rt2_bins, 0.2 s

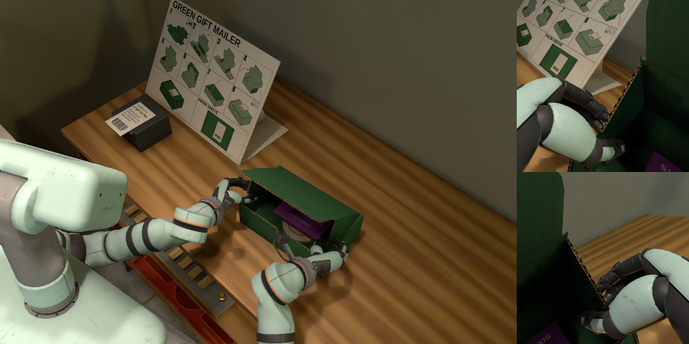R 512 -177 919, 78 40 -49, 46 -89 0, 17, tips 13 25 105, 18 56 105, 3 53 105. L 529 38 916, 70 -52 -49, -60 -80 0, 17, tips 13 -25 105, 17 -55 104, 4 -54 105. Base. Camera -62 -415 1865, 52 38 -76, 58 -81 -1

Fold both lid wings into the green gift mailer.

0 113 128 132 128 129 129 151 127 120 128 128 135 129 128 136 128 112 129 132 130 128 127 154 128 134 128 128 122 129 128 122 128 128 128 128
